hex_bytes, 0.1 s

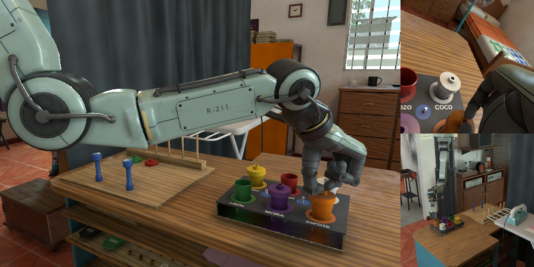R 251 250 515, 4 100 5, 91 -6 41, 2, tips 23 39 129, 25 67 131, 8 54 76, -14 51 68. Base. Camera 349, 0 23 97, 100 1 0

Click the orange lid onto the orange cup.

7FD7FC845800800800FFF800800800800800800800800800800800800800800800
